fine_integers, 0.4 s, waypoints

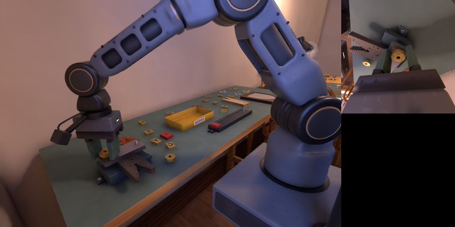R 380 376 74, -1 -2 -100, 77 64 -2, 38. Base. Camera -29 500 316, 71 -61 -35, -66 -75 -5
38042,37606,7413,-13373,-28358,311,3811,0,0,0

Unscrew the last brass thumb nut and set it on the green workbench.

38070,37623,7397,-21806,-22528,280,1611,4,0,-1
